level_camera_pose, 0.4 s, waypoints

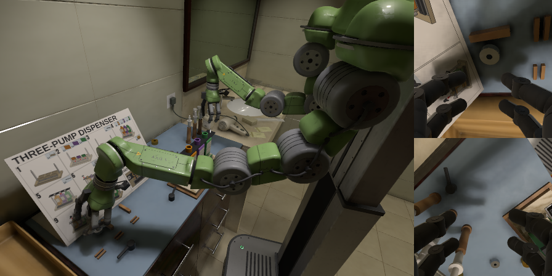R 51 467 964, 0 100 0, 39 0 -92, 60, tips 18 -38 146, 18 38 146, -18 38 146, -18 -38 147. L -311 570 402, -39 91 -16, 69 17 -70, 39, tips 19 27 147, 18 -27 147, -18 -27 147, -18 28 147. Base. Camera 650, 4 52 85, 100 -8 0
R513617491500600500539500408060t500500500i500500500m500500500r500500500 L422643351461591484569517430039t500500500i500500500m500500500r500500500 B500500500

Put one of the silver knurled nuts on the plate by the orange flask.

Rr500499500 L423654351461591484569517430040t500500501i500500499m500500499
